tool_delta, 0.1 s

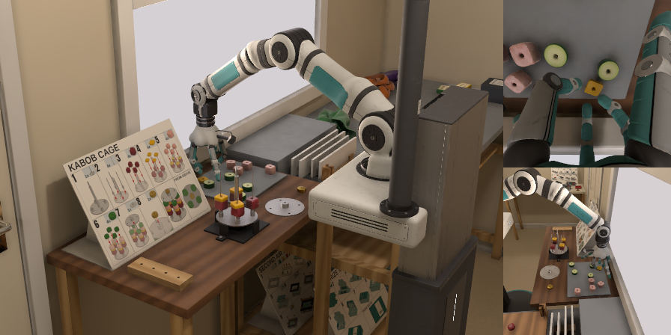R -144 1003 2260, 0 100 0, -100 0 -7, 36, tips 0 -26 147, 110 -35 132, 16 22 147, -15 21 147, -111 -35 131. Base. Camera 1918, 0 41 91, 100 0 0

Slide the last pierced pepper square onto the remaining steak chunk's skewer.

R506508496500500502499i503499497m499500500r500500500l497499497
